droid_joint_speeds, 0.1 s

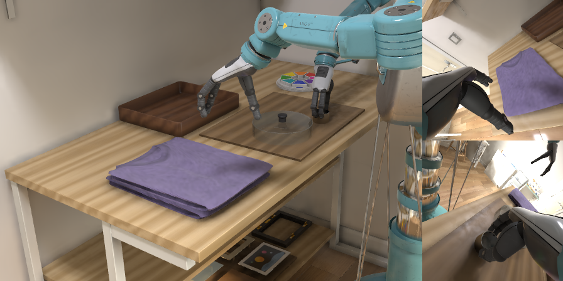R joints 54 56 -92 113 73 -33 -31, 316 -153 43, -1 1 -100, 14 99 0, 42, tips 15 13 124, 21 70 125, 4 71 125. L joints 20 85 -25 123 57 -56 43, 430 390 234, 0 0 -100, -100 0 0, 96, tips 15 12 123, 21 -106 124, 4 -106 125. Torso joints 386. Base. Camera 55 1531 698, 32 -86 -40, -94 -33 -4

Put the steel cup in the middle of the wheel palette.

[0.18, 0.19, 0.12, 0.35, 0.07, -0.25, 0.16, 0.72, 0.002, 0.015, -0.001, 0.001, -0.017, -0.001, 0.000, 0.000, 0.000, 0.00, 0.01, 0.00, 0.00, 0.00, 0.01, 0.01, 0.00, 0.000, 0.000, 0.000, 0.000, 0.000, 0.000, 0.000, 0.000, 0.000, 0.000, 0.000, 0.000, 0.00]
